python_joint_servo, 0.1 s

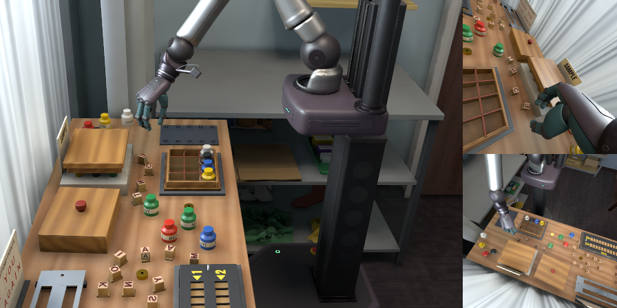R joints 23 40 16 108 -113 -20 65, 543 13 921, 1 0 -100, 76 64 1, 32, tips 15 23 124, 24 70 126, 6 70 126, -10 40 66, -21 39 59. Torso joints 736. Base. Camera 465 1538 1693, -9 -86 -50, -100 8 5
arm.servo_j([0.408, 0.703, 0.282, 1.893, -1.964, -0.357, 1.127])
arm.gripper.move(0.032)
arm.move_thumb(0.015, 0.023, 0.124)
arm.move_index(0.024, 0.070, 0.126)
arm.move_middle(0.006, 0.070, 0.126)
arm.move_ring(-0.010, 0.040, 0.066)
arm.move_little(-0.021, 0.039, 0.059)
torso.move(0.736)
base.move(0.000, 0.000, 0.000)

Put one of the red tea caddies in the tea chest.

arm.servo_j([0.336, 0.807, 0.112, 1.630, -2.135, -0.532, 1.318])
arm.move_thumb(0.015, 0.022, 0.124)
arm.move_index(0.023, 0.070, 0.126)
arm.move_ring(-0.010, 0.040, 0.065)
arm.move_little(-0.021, 0.039, 0.060)
